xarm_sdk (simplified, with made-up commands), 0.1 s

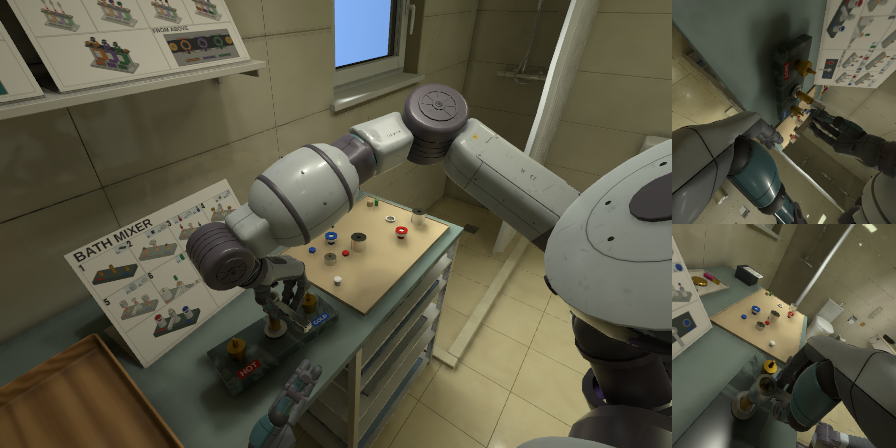R 668 84 946, 0 0 -100, -3 -100 0, 16, tips 21 36 153, 34 72 155, 9 73 154. L 503 179 973, 7 -85 52, -45 44 78, 119, tips 21 14 152, 30 -130 154, 6 -130 154. Base. Camera 236 388 1504, 56 -61 -56, -75 -67 -1
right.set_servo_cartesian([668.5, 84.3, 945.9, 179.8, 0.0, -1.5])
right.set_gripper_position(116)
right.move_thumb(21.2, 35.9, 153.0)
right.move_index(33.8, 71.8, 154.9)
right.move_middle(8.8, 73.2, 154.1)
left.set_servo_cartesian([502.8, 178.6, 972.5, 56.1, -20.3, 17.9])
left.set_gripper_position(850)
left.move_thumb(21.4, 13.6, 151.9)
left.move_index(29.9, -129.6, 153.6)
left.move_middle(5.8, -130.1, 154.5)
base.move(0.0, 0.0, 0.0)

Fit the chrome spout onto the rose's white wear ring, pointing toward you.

right.set_servo_cartesian([670.6, 84.3, 936.0, 179.8, 0.0, -2.1])
right.set_gripper_position(12)
right.move_thumb(24.8, 59.0, 146.0)
right.move_index(31.3, 58.7, 150.0)
right.move_middle(8.2, 63.4, 150.1)
left.set_servo_cartesian([503.0, 178.3, 972.1, 56.1, -20.3, 17.9])
left.move_thumb(21.4, 13.5, 151.9)
base.move(-0.1, -0.1, 0.0)
